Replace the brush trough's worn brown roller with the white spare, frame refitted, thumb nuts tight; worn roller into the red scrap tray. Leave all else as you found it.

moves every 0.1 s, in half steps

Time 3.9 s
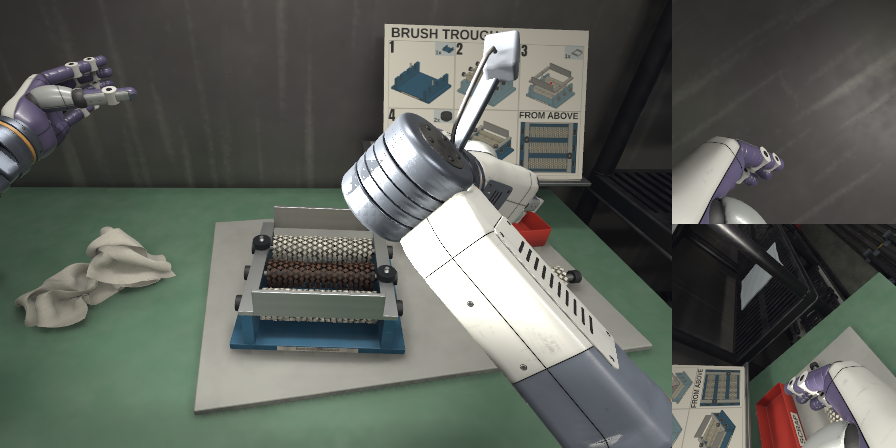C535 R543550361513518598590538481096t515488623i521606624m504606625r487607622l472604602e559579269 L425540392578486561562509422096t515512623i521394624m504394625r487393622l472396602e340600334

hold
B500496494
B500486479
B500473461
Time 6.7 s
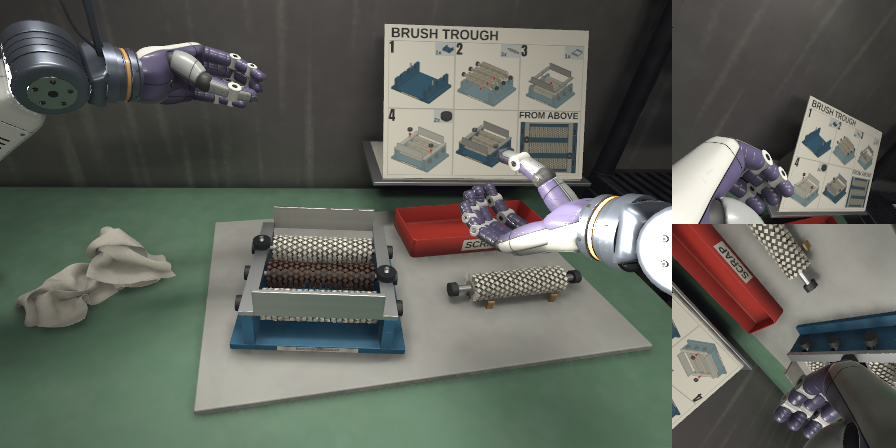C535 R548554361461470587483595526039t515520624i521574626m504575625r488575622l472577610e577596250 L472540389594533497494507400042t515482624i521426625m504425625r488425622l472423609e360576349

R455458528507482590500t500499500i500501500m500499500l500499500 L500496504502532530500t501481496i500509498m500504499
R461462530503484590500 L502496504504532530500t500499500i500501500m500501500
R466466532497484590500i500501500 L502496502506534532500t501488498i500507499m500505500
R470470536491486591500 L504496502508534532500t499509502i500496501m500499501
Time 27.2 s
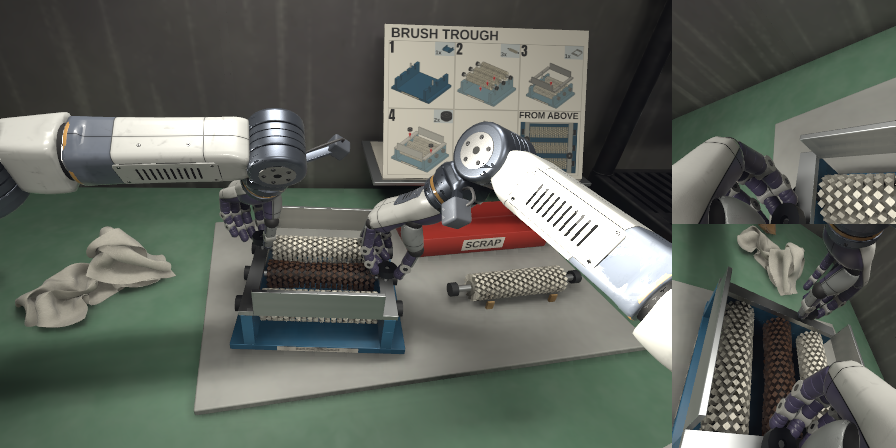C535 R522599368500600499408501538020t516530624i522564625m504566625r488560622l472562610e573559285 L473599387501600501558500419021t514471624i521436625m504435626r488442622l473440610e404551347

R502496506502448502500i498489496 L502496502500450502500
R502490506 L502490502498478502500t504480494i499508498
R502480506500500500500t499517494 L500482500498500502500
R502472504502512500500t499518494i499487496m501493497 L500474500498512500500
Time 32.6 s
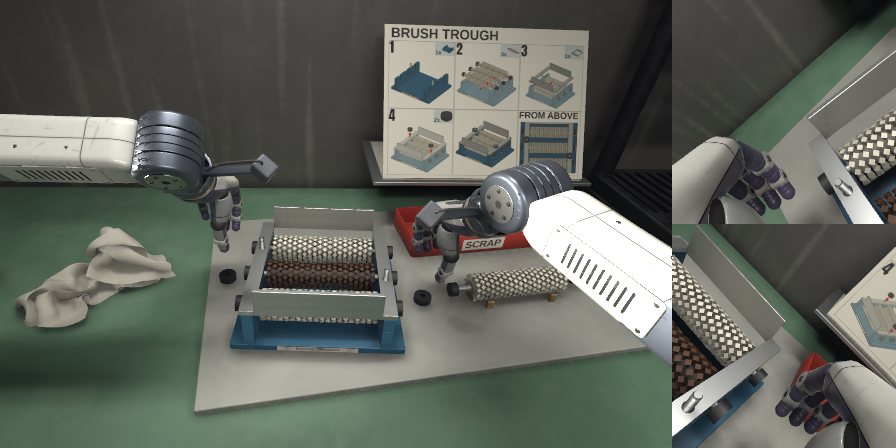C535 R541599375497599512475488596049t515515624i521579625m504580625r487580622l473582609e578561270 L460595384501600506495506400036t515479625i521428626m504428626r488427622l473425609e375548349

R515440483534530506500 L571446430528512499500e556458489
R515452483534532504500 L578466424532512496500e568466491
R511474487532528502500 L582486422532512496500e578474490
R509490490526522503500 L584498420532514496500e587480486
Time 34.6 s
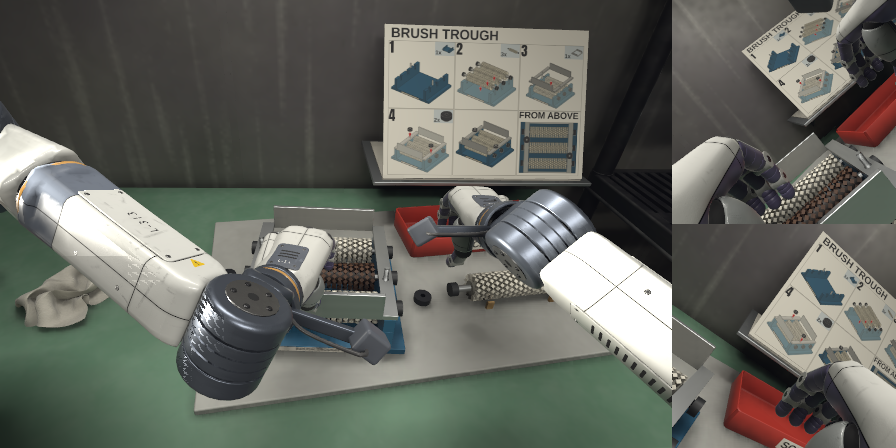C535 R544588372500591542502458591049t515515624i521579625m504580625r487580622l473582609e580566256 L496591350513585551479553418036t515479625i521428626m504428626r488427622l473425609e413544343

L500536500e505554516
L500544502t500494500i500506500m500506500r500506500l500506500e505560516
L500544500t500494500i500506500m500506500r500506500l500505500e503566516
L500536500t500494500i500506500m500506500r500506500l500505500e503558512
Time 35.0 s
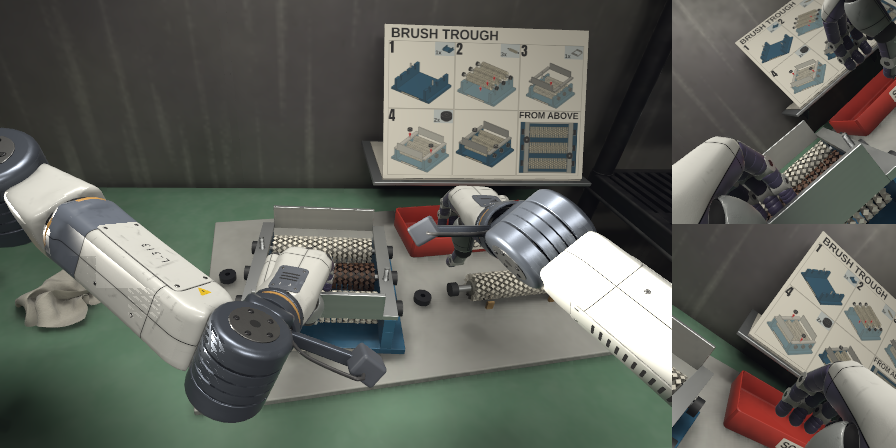C535 R544588372500591542502458591049t515515624i521579625m504580625r487580622l473582609e580566256 L496599351513585551479553418021t515471625i521435626m504436626r487435622l472433609e413556346

L500524500i500506500m500506500r500506500l500504500e500544508
L500512500t500494500i500506500m500506500r500506500l500504500e500526504
L500504500t500499500i500506500m500506500r500506500l500504500
L500502500i500506500m500506500r500506500l500504500
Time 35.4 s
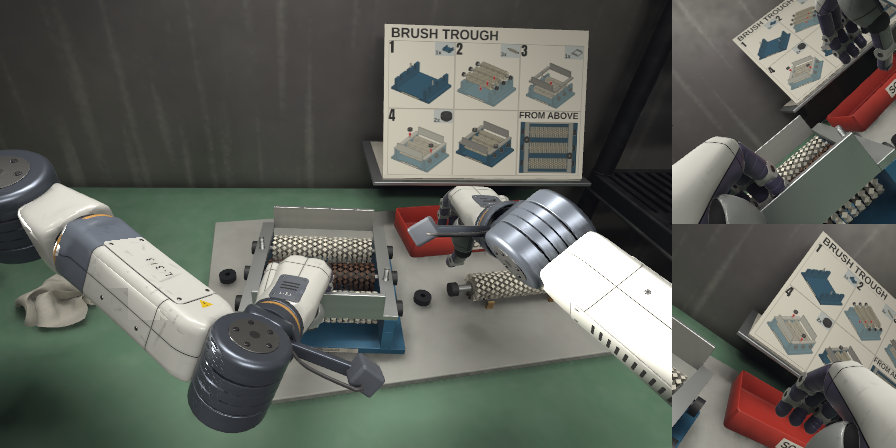C535 R544588372500591542502458591049t515515624i521579625m504580625r487580622l473582609e580566256 L496601350513585551480553418011t515468625i521441626m504443626r487443622l472438609e414562347

Li500501499m500506499r500506500l500504500
Lt500489497i499507498m500503499r500506500l500509500
L500502500t503471488i499516493m501506496
L500498500t505457477i498524489m501509494
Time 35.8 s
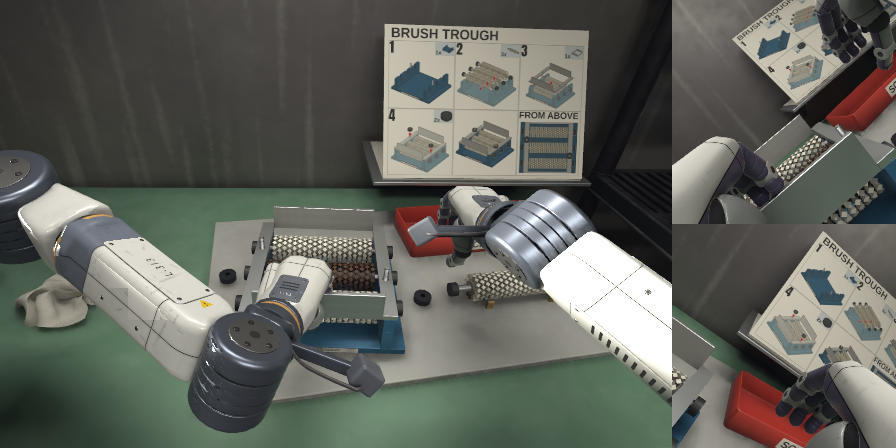C535 R544589372500591542502458591049t515515624i521579625m504580625r487580622l473582609e580566256 L496601350513585551479553418004t516465624i521443625m504448624r487449622l472446609e413562347

L500490502t506455473i498527487m501510494
L500480500i498525488
L500468500l501501500
L500460500m500510494
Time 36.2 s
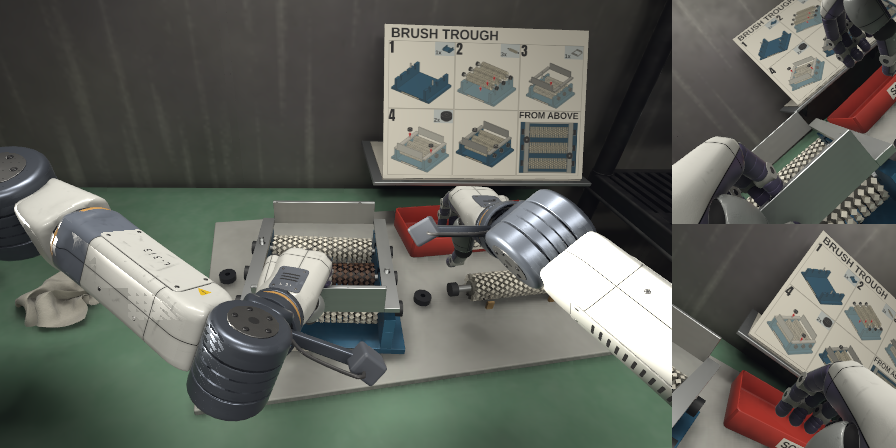C535 R544589373500591542502458591049t515515624i521579625m504580625r487580622l473582609e580566256 L496598351513586550480552417002t516463623i520444625m505448624r487449622l472447609e413561347

L500456500l501502499
L498454500506500500500
L496460500e496472496
L482472505e480478503
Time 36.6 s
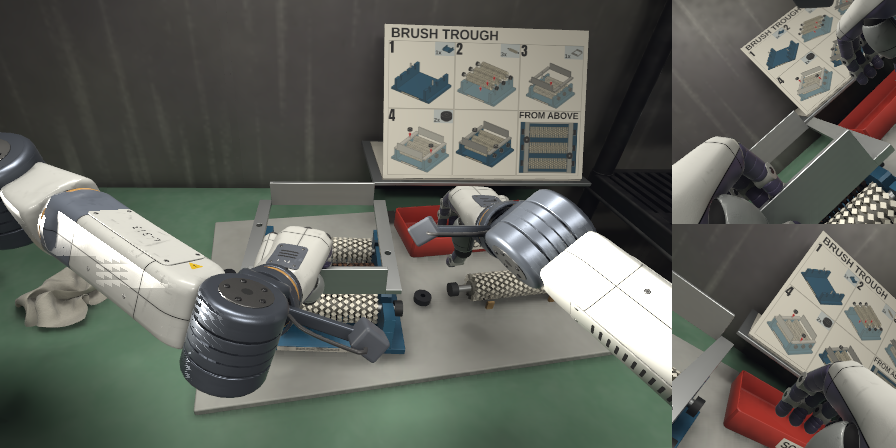C535 R544589373500591542502458591049t515515624i521579625m504580625r487580622l473582609e580566256 L496590351513585551479552417001t516462623i520444625m503448624r487449622l472448609e412557347

R496500500 L465484512e462486510
R482500503496502498500 L437490525e435494517
R460500504492500498500 L416490534t505459475e413494518
R428496510488500499500 L400488539e391494517
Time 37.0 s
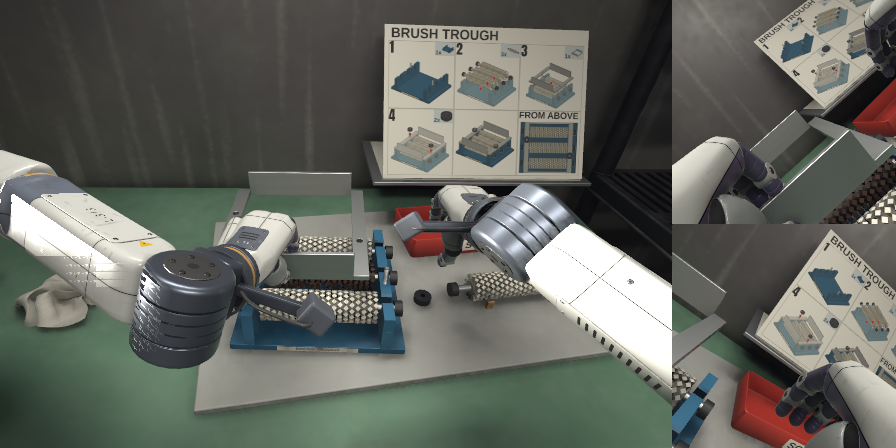C535 R540589373501592539502461592049t515515624i521579625m504580625r487580622l473582609e580565259 L483588356513585551480553417001t516462623i520444624m503448624r487449622l472448609e400556350

R405496513482500501500 L394488541e378494512
R387498514478500501500 L392486541e376496502
R385502514476500499500 L396488541e376498494
R385512514476500499500 L398488539e377500484
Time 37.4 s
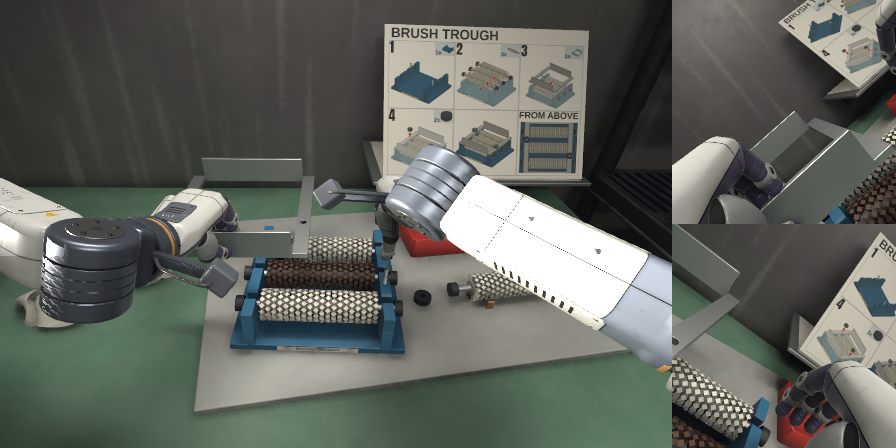C535 R518589376501597525502475597049t515515624i521579625m504580625r487580622l473582609e575556276 L462586365513585551480552417001t516462623i520444624m503448624r487449622l472448609e375555351

R389524514478500501500 L400488539e377506476
R398536511480500501500 L398486539e374510466
R414538510484500499500 L400488539e378514458
R442528507488500501500 L410488535t504459476i500523489e392510453
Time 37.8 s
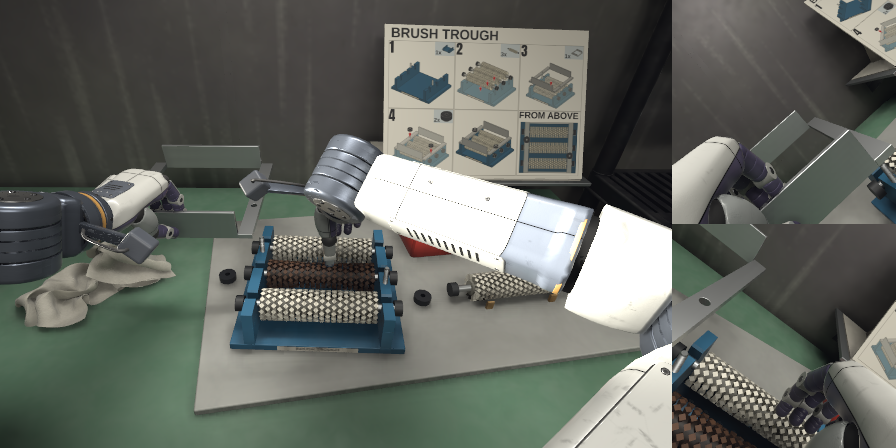C535 R498596378501599512502488599049t515515624i521579625m504580625r487580622l473582609e565549294 L441584373513585551479552417001t516462623i520444624m503448624r487449622l472448609e350557344

R470516504 L423490528e412510454
L447490519e438510465
L469492512506500502500e463506478
R502500498 L486496507
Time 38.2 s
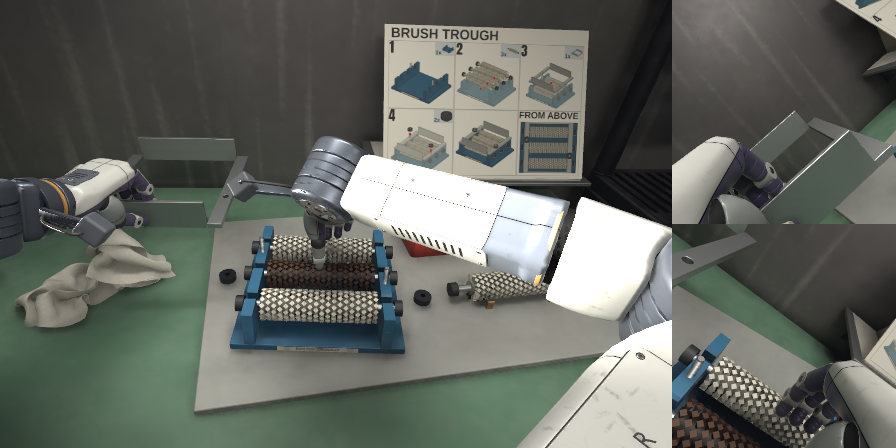C535 R496597378500599511502489599049t515515624i521579625m504580625r487580622l473582609e563549298 L431583377513585551479553418001t516462623i520444625m503448624r487449622l472448609e337559337

hold
hold
L500496498
Lt503459475m502511493l500502500
hold
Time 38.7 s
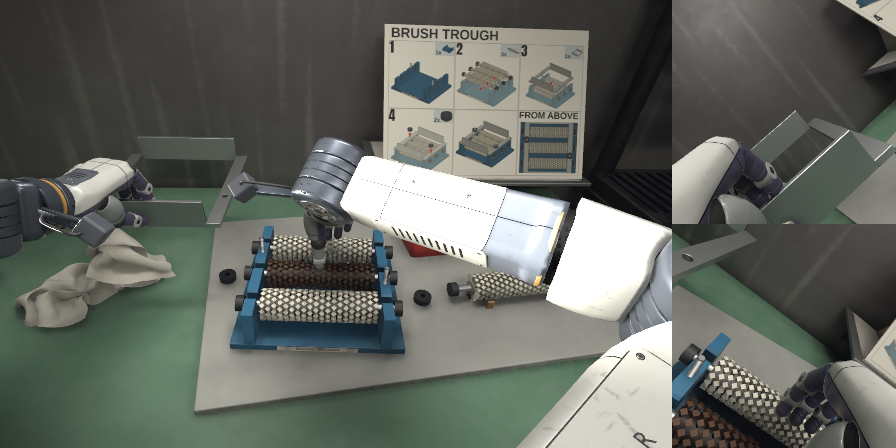C535 R496597378500599511502489599049t515515624i521579625m504580625r487580622l473582609e563549298 L431583377513585552479553418001t516463623i520444625m504448624r487449622l472448609e336559337

hold
L500496498
hold
hold
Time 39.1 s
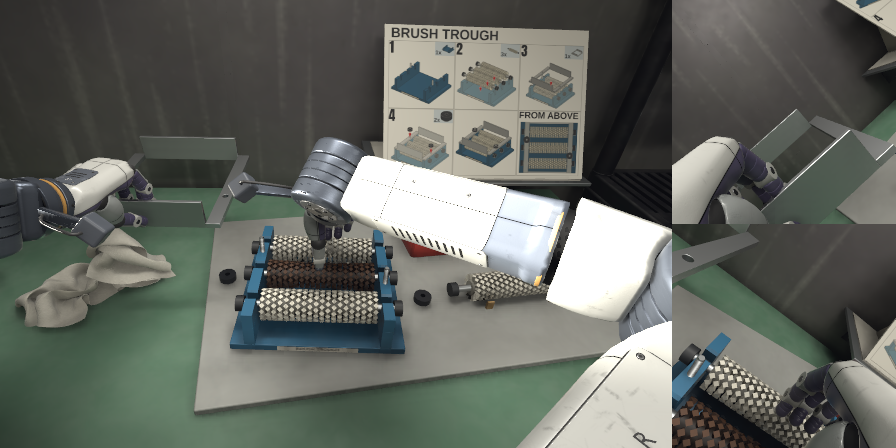C535 R496597378500599511502489599049t515515624i521579625m504580625r487580622l473582609e563549298 L431583377513585552479553418002t516463623i520445624m508448624r487449622l472448609e336559337

R500506498 L500496498
R500516498 Lt503459476i499522490m497512493l501503499
R500532498
R500542500
